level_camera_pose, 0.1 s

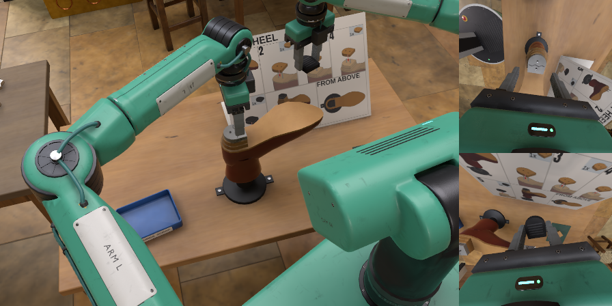R 140 718 832, 1 100 0, 83 0 56, 43. L -38 707 645, 1 100 -1, -22 1 98, 68. Camera 989, -6 79 61, 100 7 0
R535679458501600500583500556043 L491677411501600499478501598068

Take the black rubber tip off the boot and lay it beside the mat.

R543690459501600500589499545033 L490678411501600499478501598068
